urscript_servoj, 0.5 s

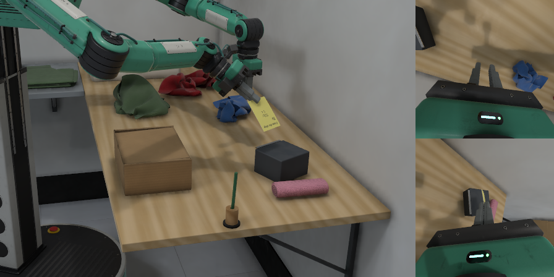R joints 61 14 -87 81 11 -63 13, 731 29 971, 78 9 -62, 61 -35 71, 0. L joints 59 31 -71 76 64 -86 -94, 665 209 929, -1 0 -100, -70 72 1, 20. Torso joints 798. Base. Camera 1021 -1601 1523, -24 89 -38, 96 26 2
servoj([1.0564, 0.2361, -1.5129, 1.4099, 0.1972, -1.0976, 0.2296]) # right
rq_move(255) # right
servoj([1.0250, 0.5389, -1.2385, 1.3233, 1.1240, -1.4932, -1.6477]) # left
rq_move(208) # left
set_torso([0.798])
set_base([0.000, 0.000, 0.0000])

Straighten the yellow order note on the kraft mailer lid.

servoj([1.0430, 0.5665, -1.6050, 1.8383, 0.1886, -0.9243, 0.1109]) # right
servoj([0.9996, 0.4402, -1.2521, 1.3962, 1.1335, -1.5318, -1.5405]) # left
rq_move(240) # left
set_base([0.000, 0.000, 0.0002])
